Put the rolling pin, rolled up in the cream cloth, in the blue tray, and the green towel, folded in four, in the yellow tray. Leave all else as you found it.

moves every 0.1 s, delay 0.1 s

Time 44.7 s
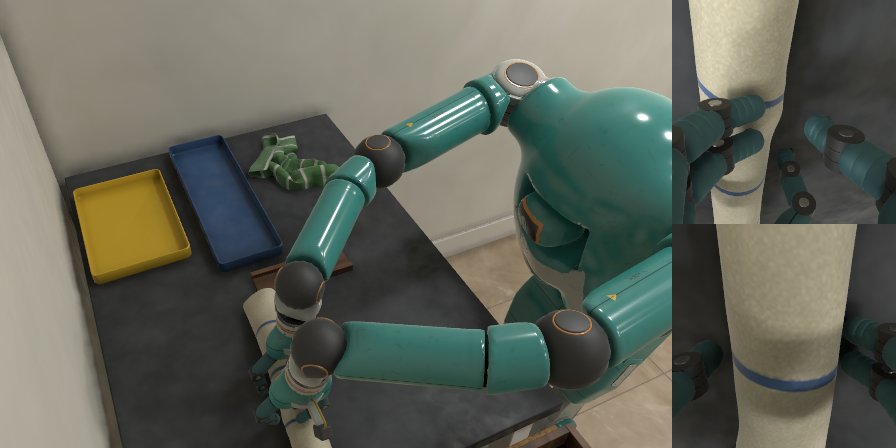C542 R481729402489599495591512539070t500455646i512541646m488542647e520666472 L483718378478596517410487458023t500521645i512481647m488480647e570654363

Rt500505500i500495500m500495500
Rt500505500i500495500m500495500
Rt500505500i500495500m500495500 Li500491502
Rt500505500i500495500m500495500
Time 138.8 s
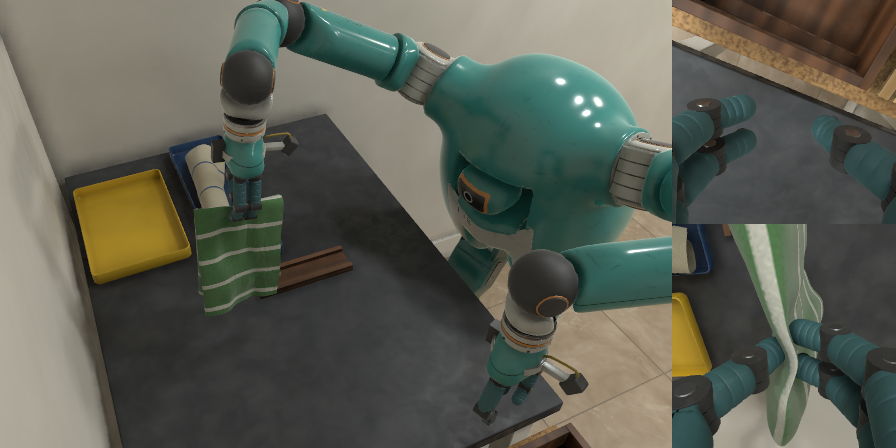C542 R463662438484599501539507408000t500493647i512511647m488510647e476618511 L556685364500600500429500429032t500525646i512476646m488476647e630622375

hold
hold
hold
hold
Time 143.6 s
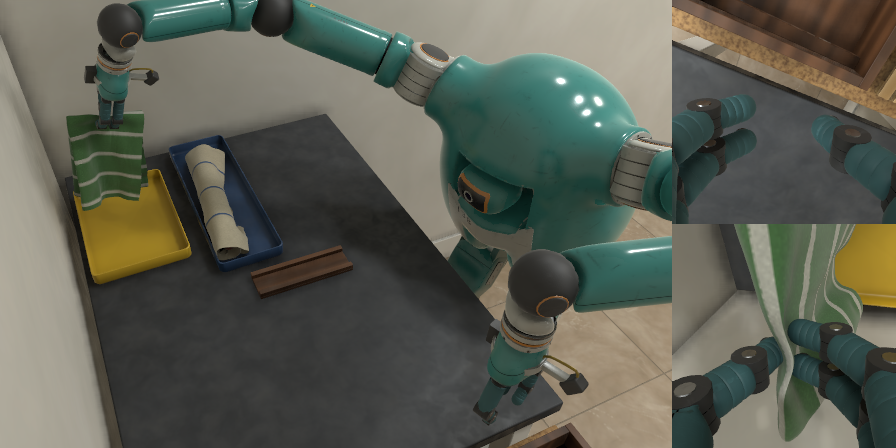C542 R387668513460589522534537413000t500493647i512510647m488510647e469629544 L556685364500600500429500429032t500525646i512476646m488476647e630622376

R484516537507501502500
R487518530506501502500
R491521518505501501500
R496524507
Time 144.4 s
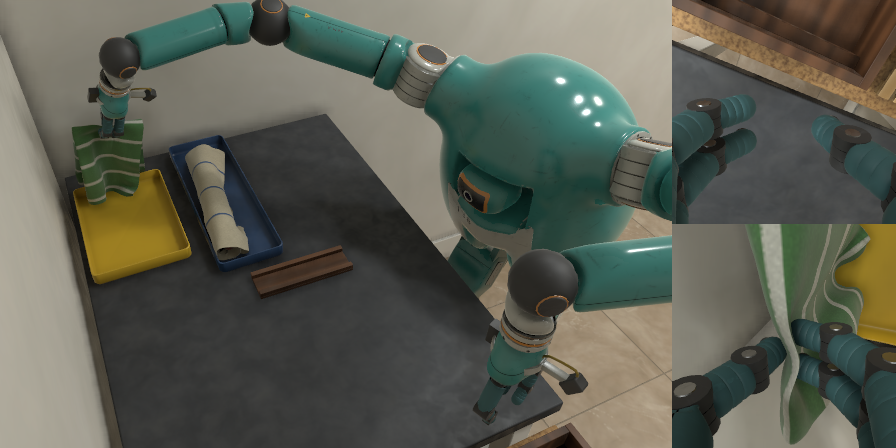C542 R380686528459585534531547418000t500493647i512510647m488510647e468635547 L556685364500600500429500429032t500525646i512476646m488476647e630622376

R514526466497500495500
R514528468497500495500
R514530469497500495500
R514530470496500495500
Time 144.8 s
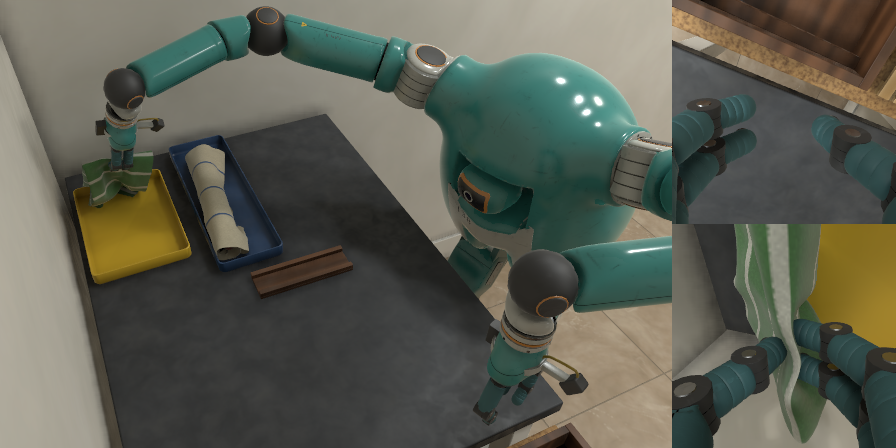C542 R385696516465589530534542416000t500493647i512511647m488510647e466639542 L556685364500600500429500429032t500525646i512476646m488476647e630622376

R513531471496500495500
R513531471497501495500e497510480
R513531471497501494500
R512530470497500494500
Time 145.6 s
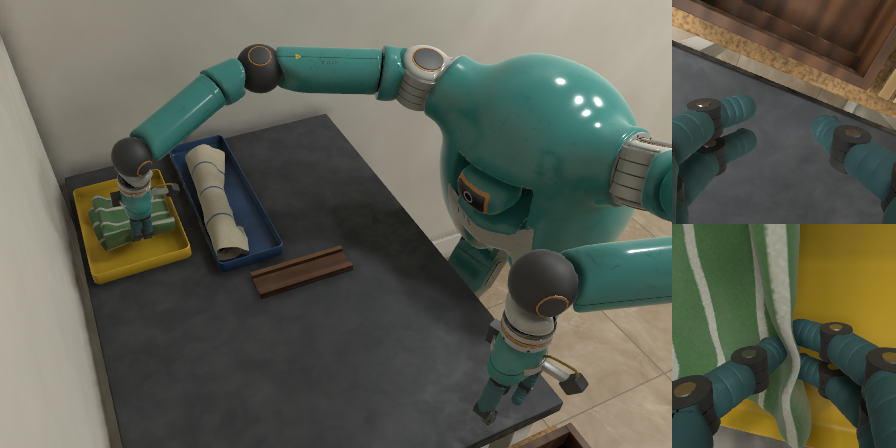C542 R398724489480595522539528412000t500493647i512511647m488510647e464650525 L556685364500600500429500429032t500525646i512476646m488476647e630622375

R505507489
hold
hold
hold
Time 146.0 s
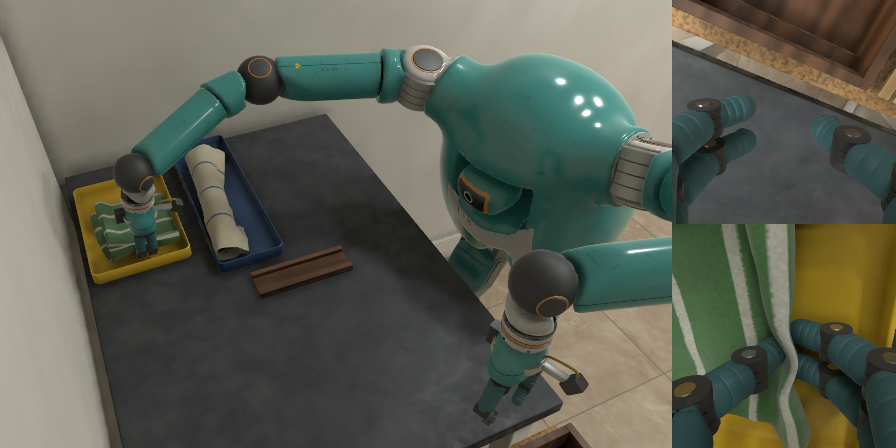C542 R401728483482596520539526412000t500493647i512511647m488510647e464653521 L556685364500600500429500429032t500525646i512476646m488476647e630622375

R500500500500500499500
Rt500508496i500494497m500495498
R500500500t500494499i500505499m500506499
R499499500t500478499i500518499m500518499
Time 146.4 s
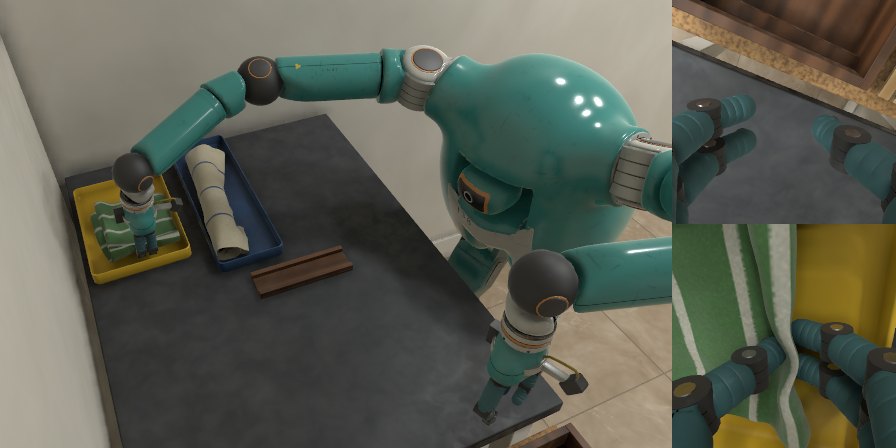C542 R401727483483596520540526412001t500493646i512511647m488511647e464653521 L556685364500600500429500429032t500525646i512476646m488476647e630622375

R499498500t500476500i500522500m500522500
R500496500t500480499i500517500
R502494500500500501500t500490499i500510500
R504487499499500502500i500506500
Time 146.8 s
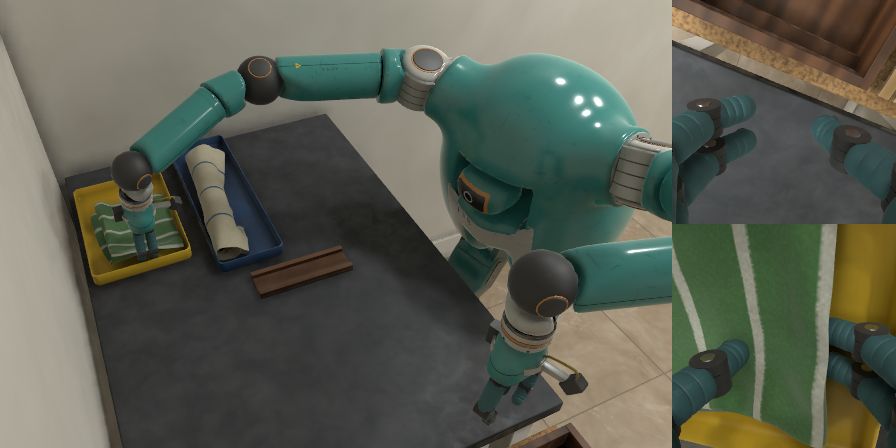C542 R400726484483596520540526412044t500469646i512530647m488531647e464653521 L556685364500600500429500429032t500525646i512476646m488476647e630622375

R505476498498500502500t500498500
R507467498498500502500e502477514
R510463498497499503500i500499500e503473519
R517462498497499502500i500499500
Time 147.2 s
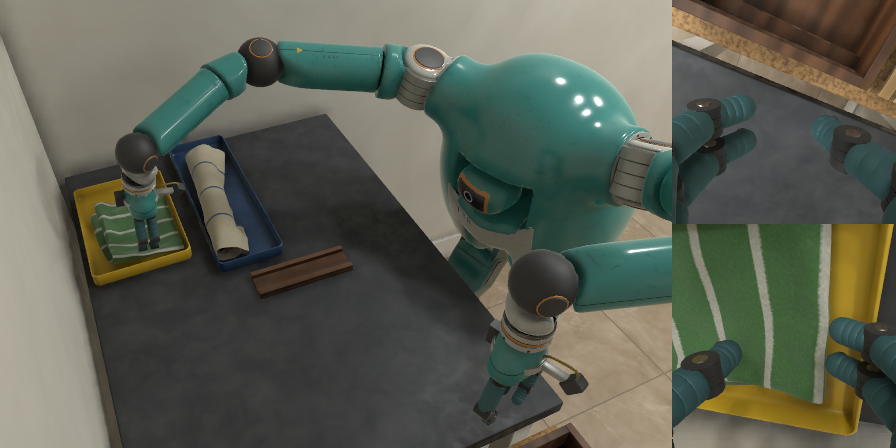C542 R403715482480596518539525411050t500466645i512534647m488533647e464646526 L556685364500600500429500429032t500525646i512476646m488476647e630622376

R527463498497500501500
R536461497495500500500
R542462497495499500500
R545463497495499499500
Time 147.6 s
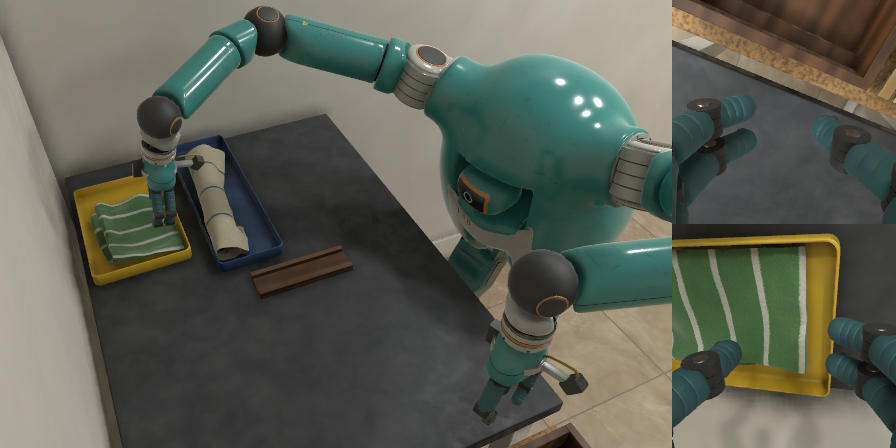C542 R416698482477597511539520410050t500466645i512534647m488533647e466636538 L556685364500600500429500429032t500525646i512476646m488476647e630622375

R547464496495500498500
R536473497496500498500
R517487499
hold
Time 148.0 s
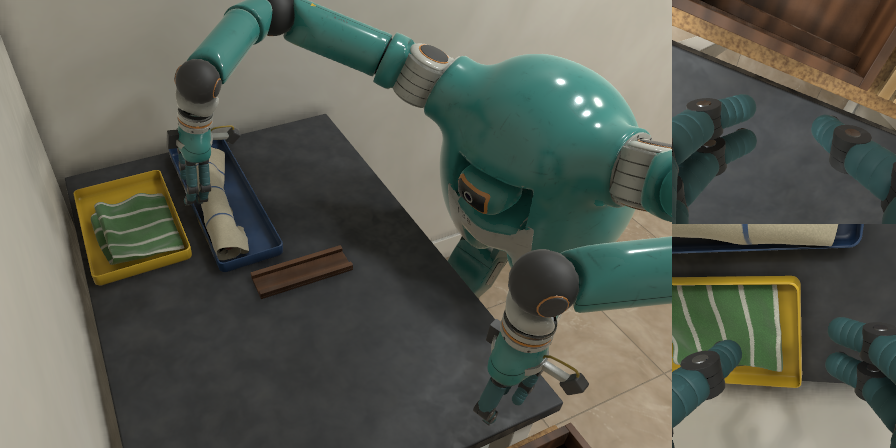C542 R433685481478597505541514410050t500466645i512534647m488533647e470630548 L557685364500600500429500429032t500525646i512476646m488476647e630622375

hold
hold
hold
hold
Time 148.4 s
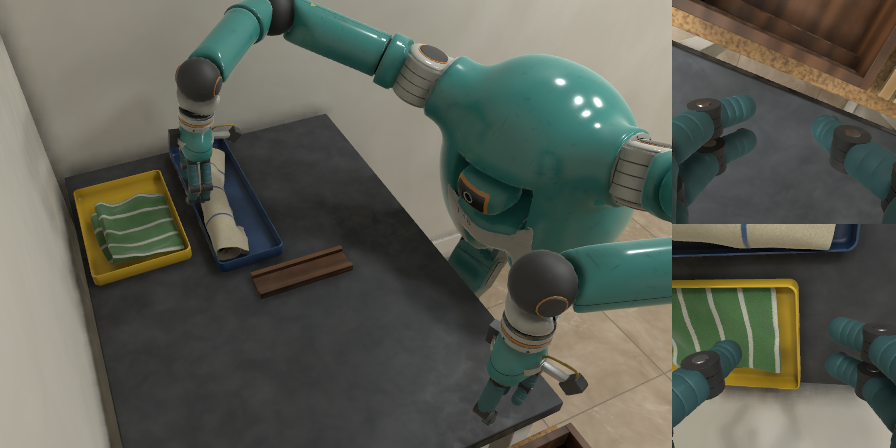C542 R433685481479598505540513410050t500466645i512534647m488533647e470630549 L556685364500600500429500429032t500525646i512476646m488476647e630622375

R500500500
hold
hold
hold
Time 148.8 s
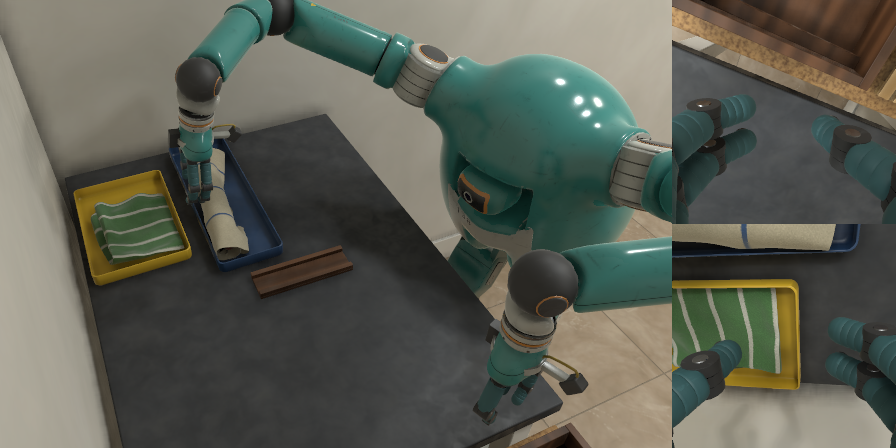C542 R433685481479598505540514410050t500466645i512534647m488533647e470630549 L556685364500600500429500429032t500525646i512476646m488476647e630622375

hold
hold
hold
hold
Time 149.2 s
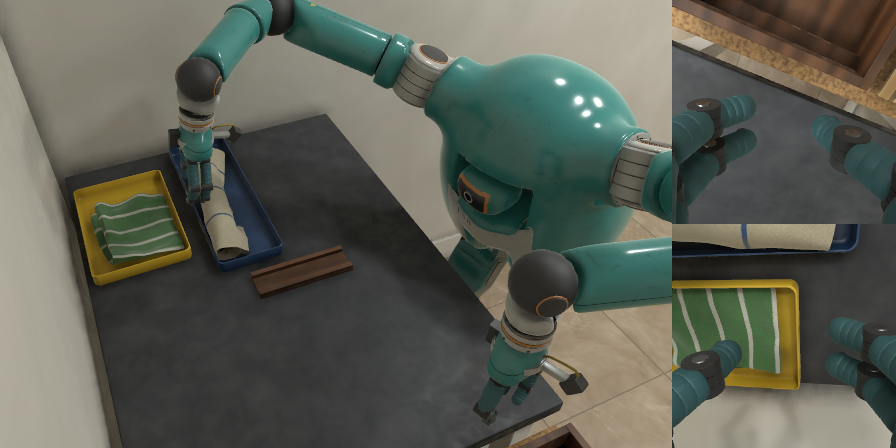C542 R433685481479598505540513410050t500466645i512534647m488533647e470630549 L556685364500600500429500429032t500525646i512476646m488476647e630622375

done
